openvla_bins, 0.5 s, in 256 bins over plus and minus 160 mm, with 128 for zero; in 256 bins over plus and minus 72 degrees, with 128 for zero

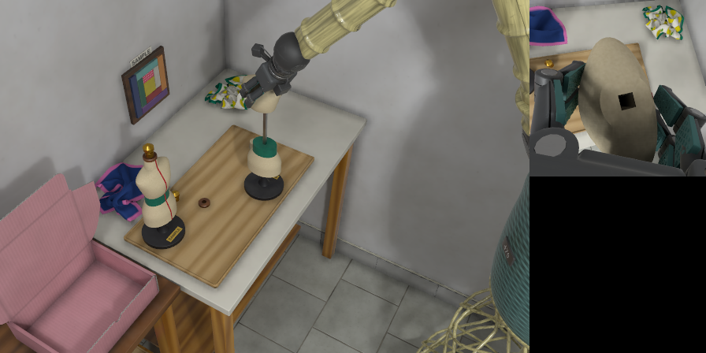R -8 -221 1463, -31 25 92, 84 -37 39, 80. Base. Camera 1276, 1 -70 -72

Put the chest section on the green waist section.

135 122 140 128 128 129 144 128 128 128
